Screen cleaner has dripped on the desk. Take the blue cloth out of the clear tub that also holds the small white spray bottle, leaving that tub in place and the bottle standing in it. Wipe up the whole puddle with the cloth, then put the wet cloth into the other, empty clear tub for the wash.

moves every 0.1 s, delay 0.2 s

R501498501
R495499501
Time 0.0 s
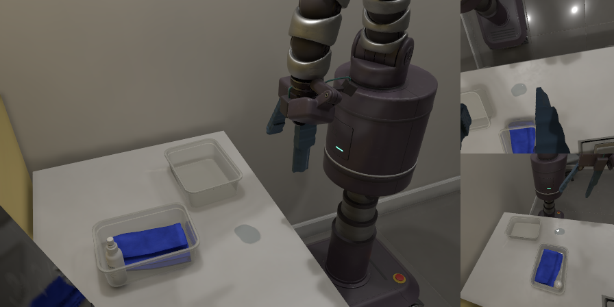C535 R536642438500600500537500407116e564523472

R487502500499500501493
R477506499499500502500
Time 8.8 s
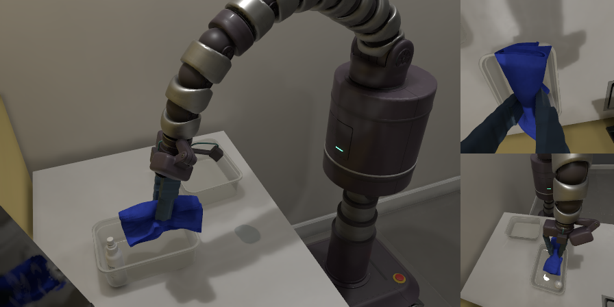C535 R463670433476597490534499406022e519558469

R556499508502500496500
R555499507502500496500
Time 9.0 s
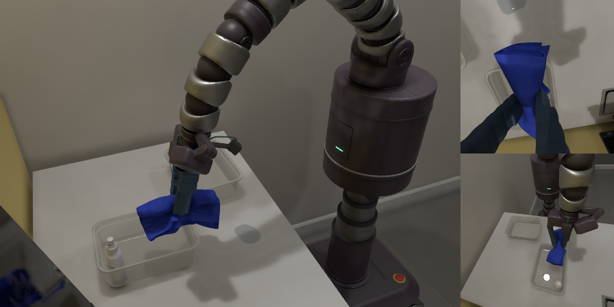C535 R474669435477597491534499406022e527552469

R556500507502500496500
R555501507
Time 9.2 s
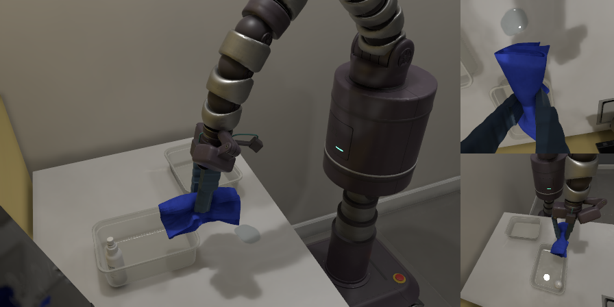C535 R486669436479597492533499406022e534549468

R554508507502500497500
R547518507
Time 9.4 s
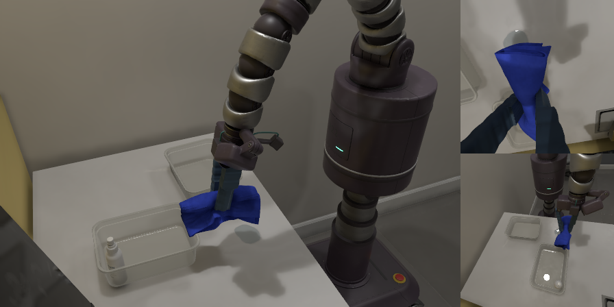C535 R498670438480598492533499406022e542546467

R538529504501499497500
R528540505
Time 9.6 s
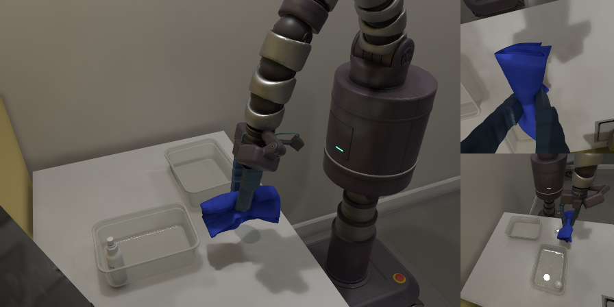C535 R508674439481598493533500406022e548546465

R515543502
R508542502
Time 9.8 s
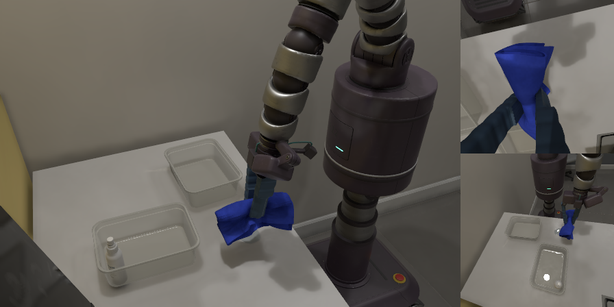C535 R515683440483598494534500406022e549553462

R505540502
R503530502
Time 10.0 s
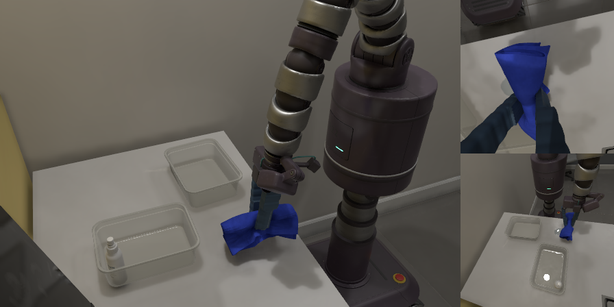C535 R517693440484599494534500406022e547560459

R502519502
R501508501
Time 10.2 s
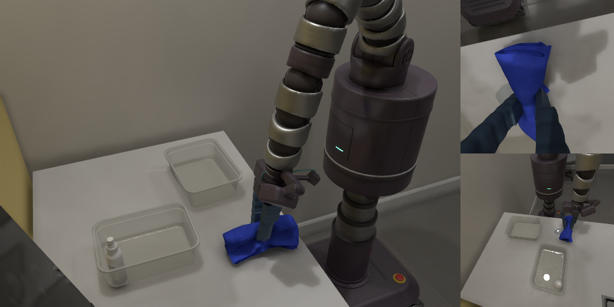C535 R517701440484599494534500406022e546567457

R500501501500500500500
hold
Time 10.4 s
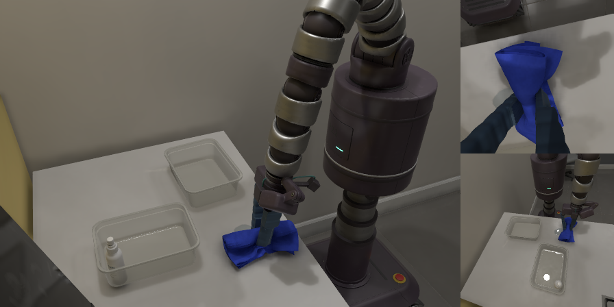C535 R517703440483598494534500406021e545569456

hold
hold
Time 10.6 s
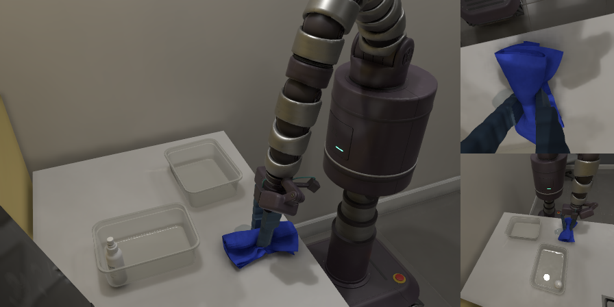C535 R517703440484598494534500406021e545569456

hold
hold
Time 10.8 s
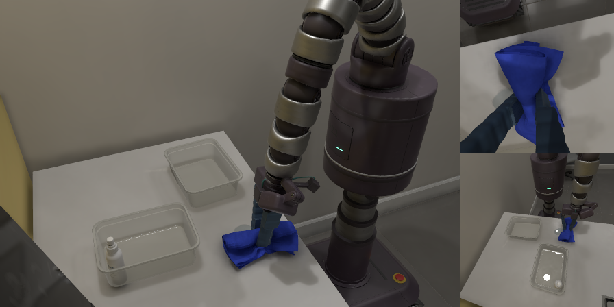C535 R517703440484598494534500406021e545569456

hold
hold
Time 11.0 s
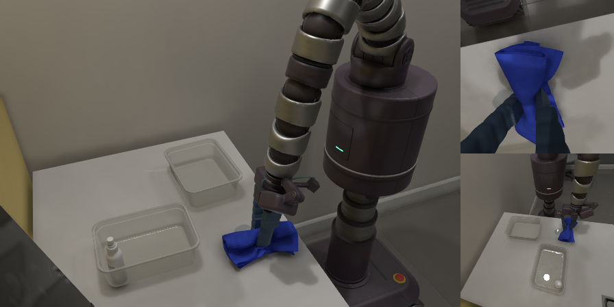C535 R517703440484598494534500406021e545569456

hold
R500499505
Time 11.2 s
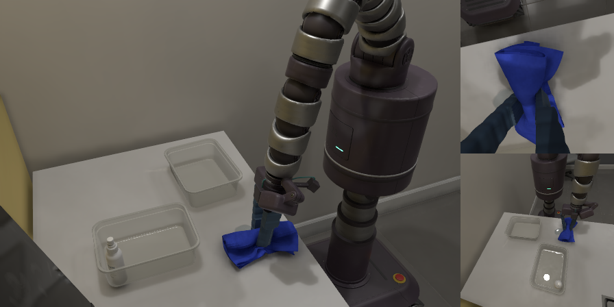C535 R517703440484598494534500406021e545569456

R497500511
R495500517
